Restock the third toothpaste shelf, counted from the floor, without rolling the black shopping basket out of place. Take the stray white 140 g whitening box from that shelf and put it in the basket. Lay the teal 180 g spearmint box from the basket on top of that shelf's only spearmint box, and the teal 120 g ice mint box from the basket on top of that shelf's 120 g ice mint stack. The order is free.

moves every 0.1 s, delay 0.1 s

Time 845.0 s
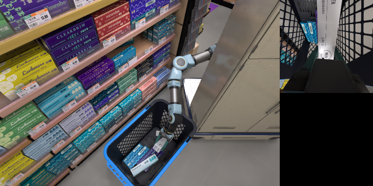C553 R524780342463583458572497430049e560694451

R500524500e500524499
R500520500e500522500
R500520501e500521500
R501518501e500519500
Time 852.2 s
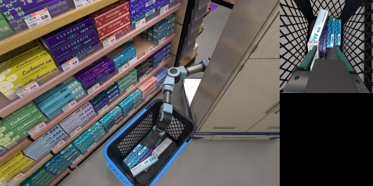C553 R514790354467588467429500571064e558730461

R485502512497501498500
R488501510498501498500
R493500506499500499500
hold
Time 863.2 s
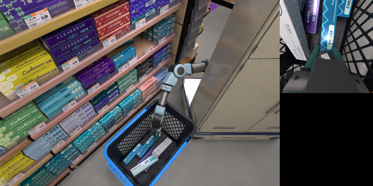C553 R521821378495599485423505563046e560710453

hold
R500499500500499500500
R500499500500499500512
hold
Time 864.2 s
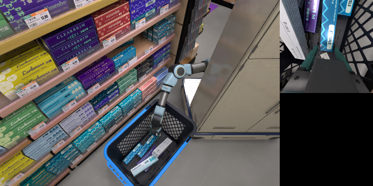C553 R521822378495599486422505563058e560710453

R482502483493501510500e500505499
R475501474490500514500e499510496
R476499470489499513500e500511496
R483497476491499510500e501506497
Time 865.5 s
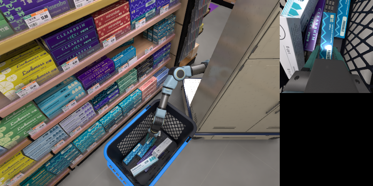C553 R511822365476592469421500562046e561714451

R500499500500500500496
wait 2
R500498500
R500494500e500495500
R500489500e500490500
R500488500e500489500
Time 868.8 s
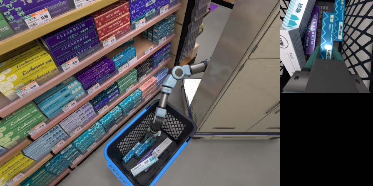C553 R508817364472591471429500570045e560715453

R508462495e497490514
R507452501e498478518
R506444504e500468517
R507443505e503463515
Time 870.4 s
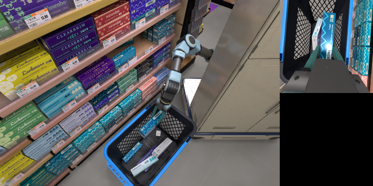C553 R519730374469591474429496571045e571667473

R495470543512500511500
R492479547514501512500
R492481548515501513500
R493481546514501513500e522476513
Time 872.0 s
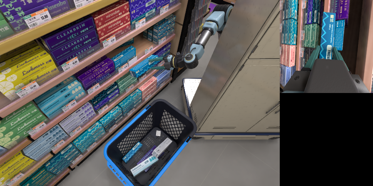C553 R512680445414538535472409529045e618627489

R508459529513501512500
R508463525512501511500e534491491
R507470519510501509500e524495496
R505478514507500506500e516497498
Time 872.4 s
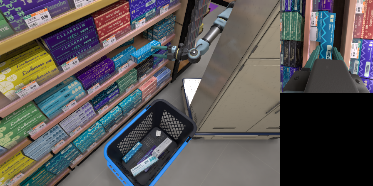C553 R515664457410515540489401512045e635622485

R503488507503500504500e508498499
R501496503501500502500
hold
hold
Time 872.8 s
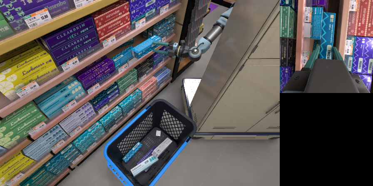C553 R515660459409509541493401507045e639621485

R491499510500502500500
R482500520500504500500
R475501528500505501500
R473501530500505501500
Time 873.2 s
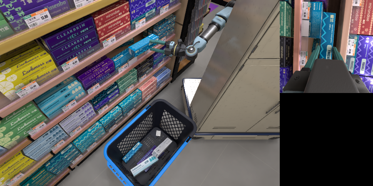C553 R510660465411510544493401508045e634622488

R471501532500505500500
R471501532500505501500
R472500532500506501500
R472501532500506501500e472515517
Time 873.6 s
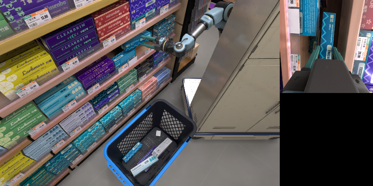C553 R497661478415510551494401509045e621626496

R472500532501505500500e473516516
R472501532501505500500
R472501531500505501500
R473502530500505501500
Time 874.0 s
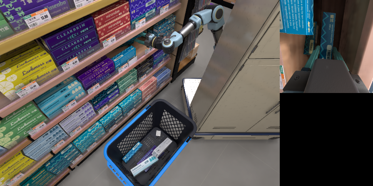C553 R484662491419510558494401509045e610633502

R476505528500505501500
R479508523500504501500
R482511520
R485513516501502500500
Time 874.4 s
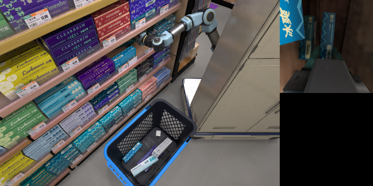C553 R474665502423510563495401510045e600640505

R489513513e487512507
R493512508e490510507
R497506505
hold
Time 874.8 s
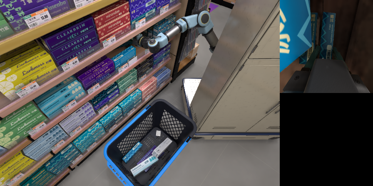C553 R469671507424510565495401509045e594645507

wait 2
R500500500
R500501500
R499502499
R499502499
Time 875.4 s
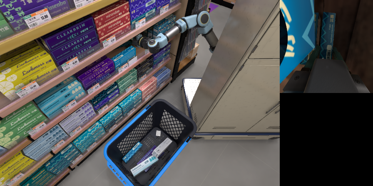C553 R469672507424510565495401509045e594645508

R500502500
R500502500
R500502500
R500502500
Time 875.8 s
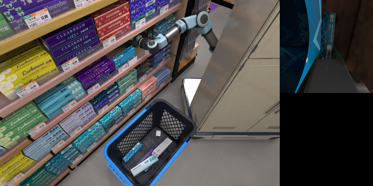C553 R468673507424510565495401509045e593646507

R501502500
R501502500
R501502500
R500502500
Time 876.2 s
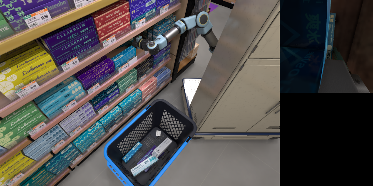C553 R468674507424510565495401509045e593646508

R500503500
R500499500500500500500
hold
hold
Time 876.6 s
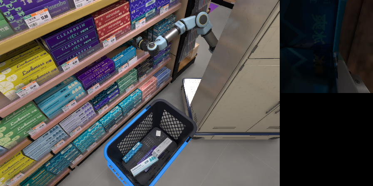C553 R468675507424508565496400508045e592646507

hold
hold
hold
R501499500499500500520
hold
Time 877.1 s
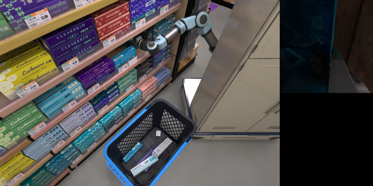C553 R468675507424509565495400509047e592646507

hold
hold
hold
hold
R510498492
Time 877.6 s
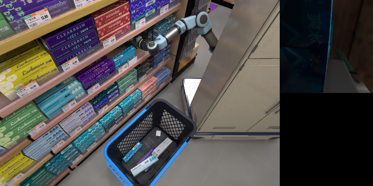C553 R469675507424510565495401510065e593646508

R522495484
R532491480
R539489481
R541490476e527479489
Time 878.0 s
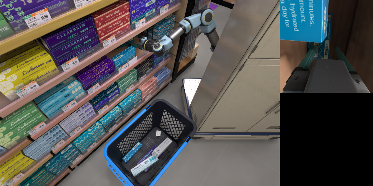C553 R479673501424510564496401509065e598641505

R539492469e522483487
R536494462e516487483
R532497456e509491481
R528502454499500498500e503495482
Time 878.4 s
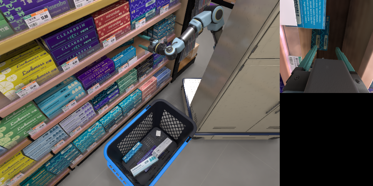C553 R496670487424509564496401510065e609633500

R524508453497499497505e498498484
R515519453493497494500e490504488
R505529455490496492504e482509492
R497537459487495490500e477513497
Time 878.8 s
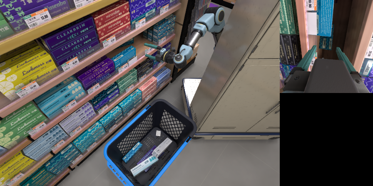C553 R505676467423519561489402516074e608632493

R493541463486494489503e475515500
R492540465486494489500e476516502
R493539464486493488500e476517501
R494537462486493488500e477518501
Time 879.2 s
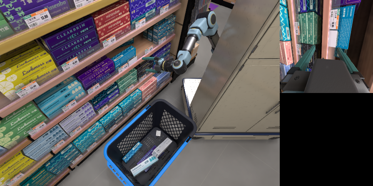C553 R502693451424542549471410533077e598638492

R496536461486494489503e477519500
R499534459486494489500e477520499
R500531458486493489500e479520499
R502530456485493489500e479521498
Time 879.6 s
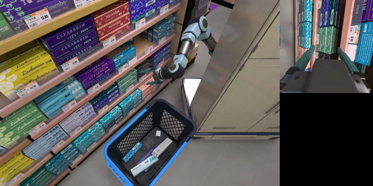C553 R502708433429563531453425546080e588647491

R504529456485494489500e479521497
R505527456486494489500e480522496
R506524455486493489500e481522495
R508521456486493489500e481523495
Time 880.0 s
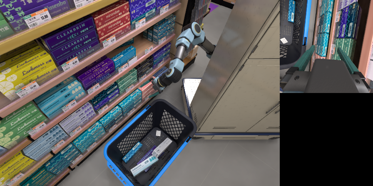C553 R504721414440579510437445554080e579656489

R509518455486493489500e482524494
R510517455486494489500e483525493
R512514454486494489500e483525492
R513513454486494489500e484525491
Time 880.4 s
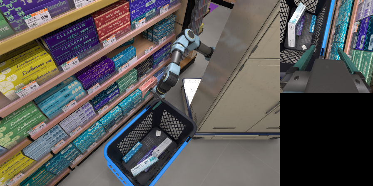C553 R508729395455588489424468556080e571666486

R513514454486494489500e485527490
R511521456487494490500e485531489
R509529460488494491500e485534489
R505538470491496493500e486534491
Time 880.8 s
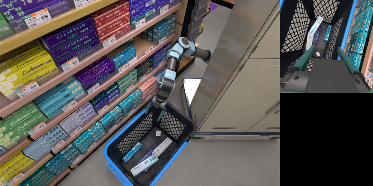C553 R514737376471590468416492553080e565678480

R501543480494498496500e488531493
R498547488e491527494
R497548493e493525495
R496548495e493526493
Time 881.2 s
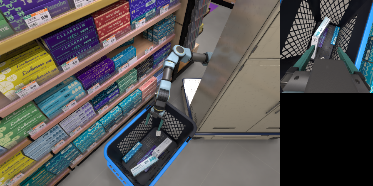C553 R514757368477589461414500551080e560691476

R495548496e494527494
R495548496e495527493
R495547496e496526492
R496544496e497525492
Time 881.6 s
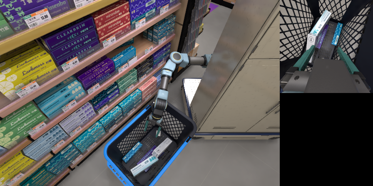C553 R512778365477589461414500551080e557703473

R496540497e498524493
R497531497e499519494
R498521497e499515494
R499510499
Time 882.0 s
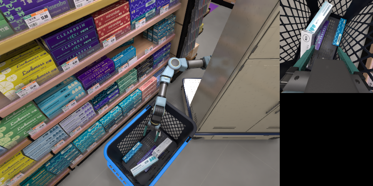C553 R511794364477589461414500551080e556713470

hold
R500499501
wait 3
R500500500
R501508498500499499500e501499495
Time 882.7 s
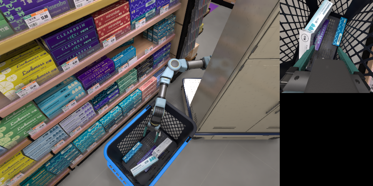C553 R510795364477589461414500551080e556715469

R501521496501499497500e502502486
R499531494501499497500e503503478
R495535494e504502473
R489532494e505503470
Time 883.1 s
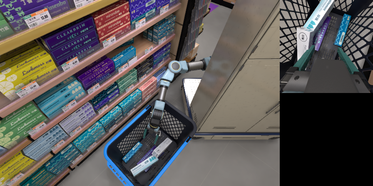C553 R511804362481590462413502550080e557716464

R483525495499501501500e506502470
R482516495499501503500e506502476
R485508497499501504500e504501484
R492503498e503500493
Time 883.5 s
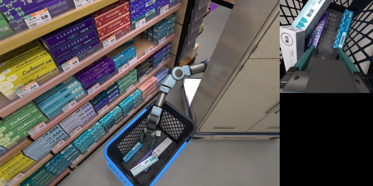C553 R504815360479590461413502550080e560717452

R497498499500500501500e501499497
Re500500499
hold
hold
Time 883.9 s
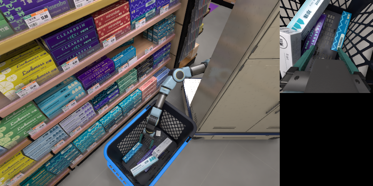C553 R502816359477589461414500550080e561717450

hold
R500500501
R500501501
R500502500
R500502500e500503499
R500502500
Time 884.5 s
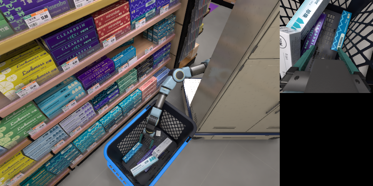C553 R502817359477589461414500550080e561717450

R500502500
R500502499
R501504500e500505501
R500504500
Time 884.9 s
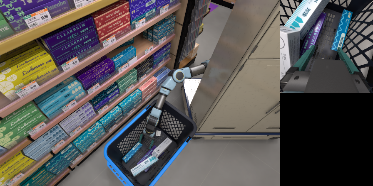C553 R502818359477589461414500550080e561719450

R500503500e500505501
R500502500
R500504501e500504500
R500503500e500505501
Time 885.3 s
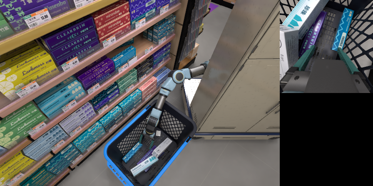C553 R502820359477589461414500550080e561721450

R500504500e500505499
R500502500e500503499
R500501500e500502500
hold
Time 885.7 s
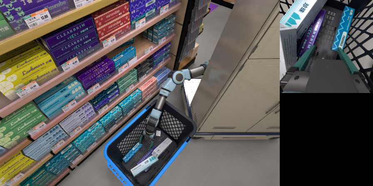C553 R502822359477589461414500550080e561723450

R500500500
hold
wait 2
R501498500
R501495500e500496501
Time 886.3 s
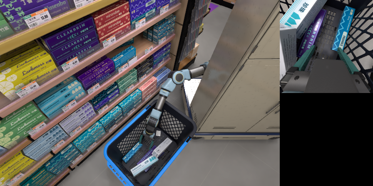C553 R502822359477589461414500550080e561723450

R500492500e500494501
Re500496500
hold
hold
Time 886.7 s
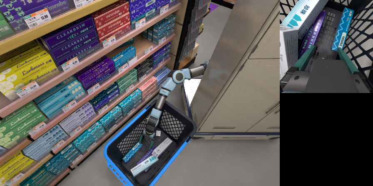C553 R502821359477589461414500550080e561721450

hold
hold
R501499500500499500500
R503500500501498500500
R503500501501497499500
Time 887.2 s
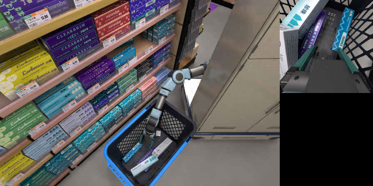C553 R503821359478589461413500550080e561721450

R502499500
hold
hold
hold
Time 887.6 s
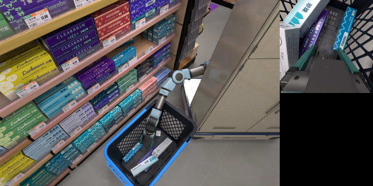C553 R503821359479590461412500548080e560722450

hold
R498499501500502501500
R497499501500503501500
R497498501500503500500
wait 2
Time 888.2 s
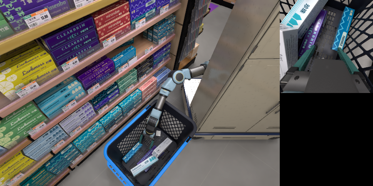C553 R502821359478590462414500551080e561721449

hold
R500500500
hold
R500501500
R500502500e500504502
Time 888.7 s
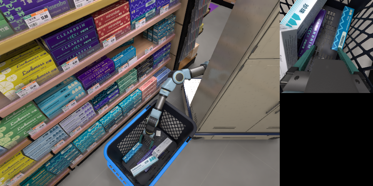C553 R502821360478590462414500551080e561722449

R500503500
R500503501
R500501500e501500500
R500501500e501501501
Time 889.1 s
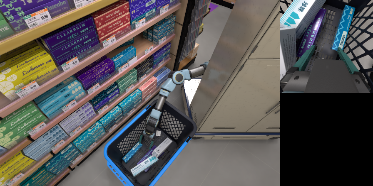C553 R502823360478590462414500551080e561723450

hold
hold
hold
R500499501
R500496501e500497501
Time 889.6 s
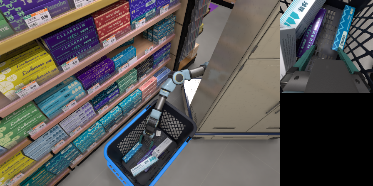C553 R502823359477590462414500551080e561724449

R500494501e500494500
Re500496500
hold
hold
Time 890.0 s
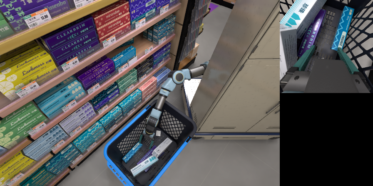C553 R502822360478590462414500551080e561722450

hold
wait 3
R501499499
hold
hold
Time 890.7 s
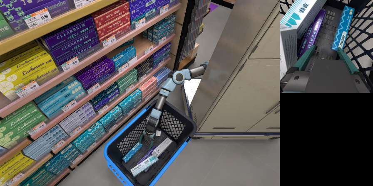C553 R502822359478590462414500551080e561722450

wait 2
R500500500
R500501500
R501502500
R500502500e500504502
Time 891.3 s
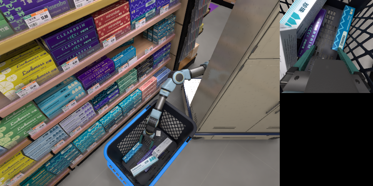C553 R502822359478590462414500551080e561723449

R500502500
R500499500
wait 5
R500499500
R500500500
hold
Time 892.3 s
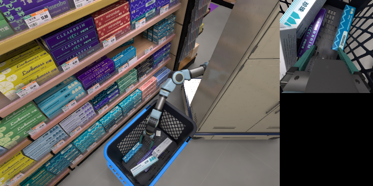C553 R502823359478590462414500551080e561723450

hold
R500500500500500500497
hold
hold
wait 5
